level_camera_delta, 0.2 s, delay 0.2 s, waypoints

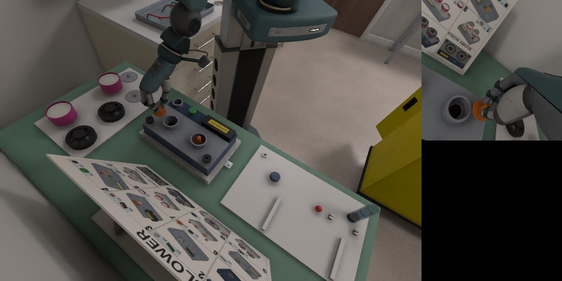R -124 436 430, -1 100 0, -77 0 -64, 2, tips 15 39 124, 24 58 126, 6 54 125. Base. Camera 563, 5 81 58, 100 -6 0

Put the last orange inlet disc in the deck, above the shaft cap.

R532509485500493499498t500506498i499495498m501498499 B500500500
